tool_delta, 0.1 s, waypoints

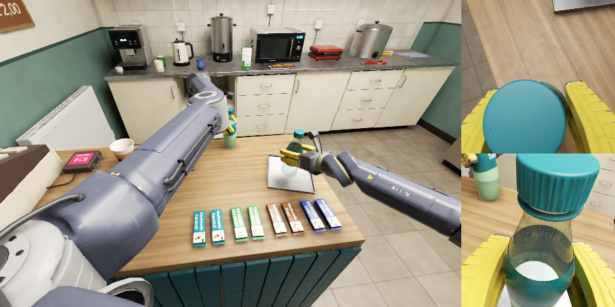R 237 486 601, -36 42 83, 92 0 40, 58. L 3 488 787, 56 82 -11, -19 1 -98, 57. Camera 596, 0 63 77, 100 0 0

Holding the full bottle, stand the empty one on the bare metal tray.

R489500505500500500498 L500500501500500500493
